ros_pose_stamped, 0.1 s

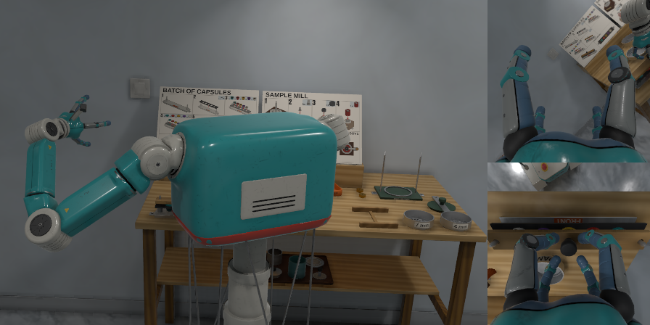R 430 8 90, 1 0 -100, 94 33 1, 42, tips 0 -28 123, 27 0 123, 0 28 123, -28 0 123. L 415 375 384, 72 -69 -7, -69 -72 2, 126, tips 0 73 123, 73 0 123, 0 -73 123, -73 0 123. Base. Camera -1316 671 844, 85 -41 -32, -43 -90 4
right_pose: {position: {x: 0.4297, y: 0.0080, z: 0.0904}, orientation: {x: 0.578, y: 0.816, z: 0.002, w: 0.007}}
right_gripper: {position: 0.0419}
right_thumb: {thumb_x: 0.0000, thumb_y: -0.0277, thumb_z: 0.1233}
right_index: {index_x: 0.0273, index_y: 0.0000, index_z: 0.1232}
right_middle: {middle_x: 0.0000, middle_y: 0.0276, middle_z: 0.1231}
right_ring: {ring_x: -0.0278, ring_y: 0.0000, ring_z: 0.1229}
left_pose: {position: {x: 0.4154, y: 0.3750, z: 0.3845}, orientation: {x: 0.683, y: -0.266, z: 0.628, w: 0.262}}
left_gripper: {position: 0.1261}
left_thumb: {thumb_x: 0.0000, thumb_y: 0.0727, thumb_z: 0.1231}
left_index: {index_x: 0.0728, index_y: 0.0000, index_z: 0.1231}
left_middle: {middle_x: 0.0000, middle_y: -0.0728, middle_z: 0.1231}
left_ring: {ring_x: -0.0728, ring_y: 0.0000, ring_z: 0.1231}
base: {forward: 0.0000, left: 0.0000, turn_left: 0.000}

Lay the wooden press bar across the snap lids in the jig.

right_pose: {position: {x: 0.4266, y: 0.0051, z: 0.1149}, orientation: {x: 0.578, y: 0.815, z: 0.032, w: 0.019}}
right_gripper: {position: 0.0674}
right_thumb: {thumb_x: 0.0000, thumb_y: -0.0440, thumb_z: 0.1233}
right_index: {index_x: 0.0440, index_y: 0.0000, index_z: 0.1232}
right_middle: {middle_x: 0.0000, middle_y: 0.0438, middle_z: 0.1231}
right_ring: {ring_x: -0.0440, ring_y: 0.0000, ring_z: 0.1229}
left_pose: {position: {x: 0.4152, y: 0.3749, z: 0.3846}, orientation: {x: 0.682, y: -0.266, z: 0.628, w: 0.262}}
